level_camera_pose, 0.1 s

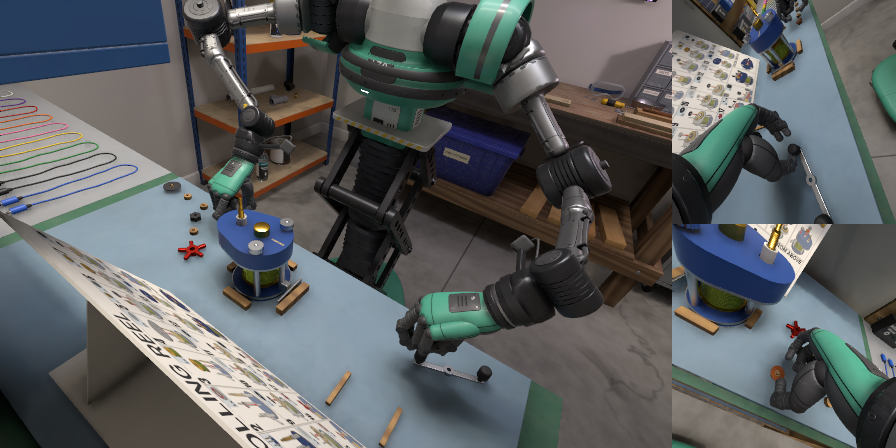R -163 485 614, 9 99 -7, -57 0 -82, 18, tips 17 23 106, 17 70 108, 7 43 74, -10 40 66, -21 40 59. L 202 456 312, -2 100 -2, 97 2 -25, 32, tips 15 -23 124, 24 -70 125, 6 -70 125, -10 -40 66, -21 -39 60. Base. Camera 525, 8 60 79, 99 -12 0
R459621404509599493443500418018t500500500i500500500m500500500r500500500l500500500 L551614328498600498597502475032t500500500i500500500m500500500r500500500l500500500 B500500500

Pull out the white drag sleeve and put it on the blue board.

R460613403509599493443499418019l500500499 Li500501500m500499500r500500499
